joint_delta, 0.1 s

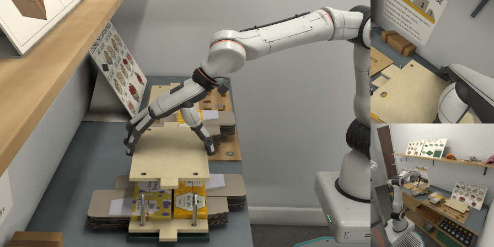R joints -23 8 90 -30 55 17, 656 234 147, 1 5 -100, 100 1 1, 136, tips 21 -33 165, 30 168 165, 6 168 167, -18 168 161, -39 156 140. Torso joints 273. Base. Camera 622 1372 759, 0 -91 -42, -100 0 1

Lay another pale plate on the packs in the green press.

R501498501501500498500t499513504i500487506m501492502r500495502l500500500 B500500500
